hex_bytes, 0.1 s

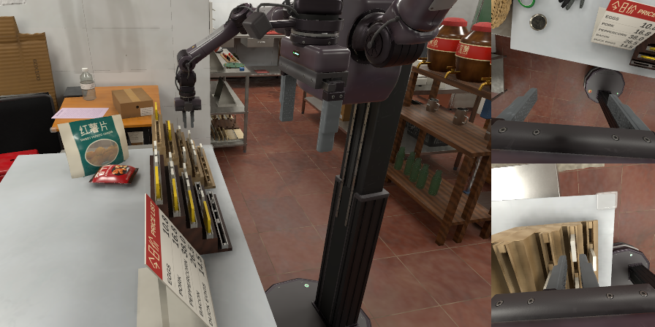R -231 592 1508, 0 100 0, 97 0 23, 19. L 93 196 506, 0 100 0, -34 0 94, 110. Base. Camera 743, 2 46 89, 100 -3 0

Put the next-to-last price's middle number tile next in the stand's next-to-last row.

8107FE82D800800800D41800800800800800800000800800800
